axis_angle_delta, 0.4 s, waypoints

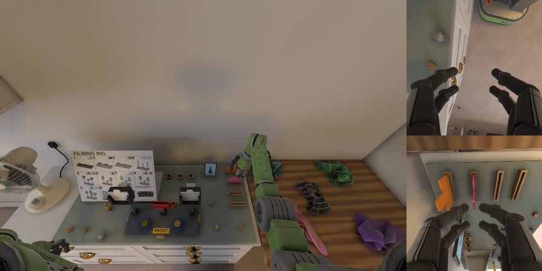R 590 -179 132, 0 26 -97, -100 0 0, 17, tips 18 -16 147, 18 16 146, -18 16 147, -18 -16 146. L 196 549 139, 0 0 -100, -99 -16 0, 59, tips 18 38 146, 18 -37 147, -18 -37 147, -18 37 147. Base. Camera 115 1 883, 72 0 -70, 0 -100 0

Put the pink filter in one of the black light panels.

right position: 0.0 0.6 -1.7; rotation: 0.06 -0.91 -0.41 0.2; gripper: 0.6; thumb: 0.0 0.7 0.0; index: 0.0 -0.5 0.1; middle: 0.0 -0.6 0.0; ring: 0.0 0.6 0.0
left position: 0.0 0.0 0.0; gripper: 5.8; thumb: 0.0 0.0 0.0; index: 0.0 0.0 0.0; middle: 0.0 0.0 0.0; ring: 0.0 0.0 0.0
base: 0.0 0.0 0.0
